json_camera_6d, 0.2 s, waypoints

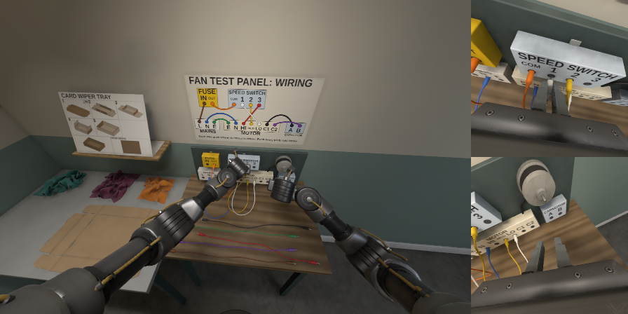R 216 140 748, 24 12 96, 94 21 -27, 22. L 22 66 854, 6 9 99, 100 5 -7, 10. Base. Head 0 40. Camera 1642, 0 -77 -64
{"right": {"position": [0.216, 0.140, 0.748], "rotation": [0.238, -0.969, 0.059, 0.940, 0.214, -0.266], "gripper": 0.022}, "left": {"position": [0.022, 0.066, 0.854], "rotation": [0.060, -0.995, 0.085, 0.996, 0.054, -0.067], "gripper": 0.010}, "base": [0.000, 0.000, 0.000], "head": [0.000, 0.699]}

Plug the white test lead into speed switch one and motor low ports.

{"right": {"position": [0.216, 0.141, 0.749], "rotation": [0.242, -0.969, 0.053, 0.939, 0.221, -0.262], "gripper": 0.022}, "left": {"position": [0.022, 0.062, 0.859], "rotation": [0.059, -0.995, 0.086, 0.996, 0.053, -0.072], "gripper": 0.000}, "base": [0.000, 0.000, 0.000], "head": [0.001, 0.699]}
